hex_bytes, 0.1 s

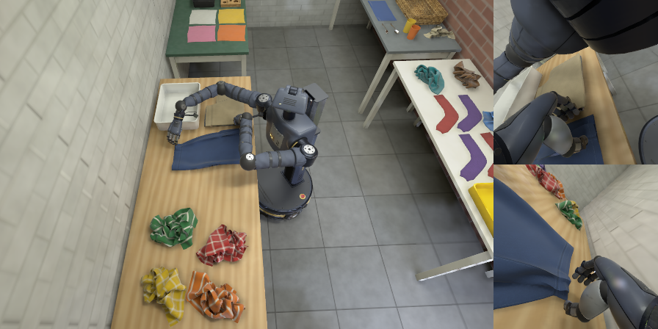R -463 1373 1045, -23 95 -21, -12 -24 -96, 45, tips 15 17 124, 21 77 125, 4 77 125, -13 77 122, -28 80 110. L -35 1372 1160, -1 100 0, 36 1 -93, 43, tips 15 -18 124, 21 -76 126, 4 -76 125, -13 -77 122, -28 -79 109. Base. Camera 1423, -1 85 53, 100 1 0

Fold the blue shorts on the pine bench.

7F580D74C82780186459F8008008008008008008008008008008008008008008007E18247597FF80477C5A3800800800800800800800800800800800800800800800800800800
